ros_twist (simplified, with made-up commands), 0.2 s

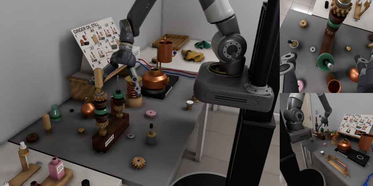R 490 146 993, 1 52 -85, 99 12 8, 152, tips 0 -93 176, 30 120 161, 0 90 178, -30 124 157. Base. Camera 65 1072 1477, 29 -85 -44, -94 -33 0

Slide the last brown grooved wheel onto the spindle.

twist: {linear: {x: -0.051, y: -0.064, z: 0.001}, angular: {x: 0.00, y: 0.00, z: -0.13}}
gripper: {position: 0.152}
thumb: {thumb_x: 0.000, thumb_y: 0.000, thumb_z: 0.000}
index: {index_x: 0.000, index_y: 0.000, index_z: 0.000}
middle: {middle_x: 0.000, middle_y: 0.000, middle_z: 0.000}
ring: {ring_x: 0.000, ring_y: 0.000, ring_z: 0.000}
cmd_vel: {linear: {x: 0.071, y: 0.001}, angular: {z: 0.14}}
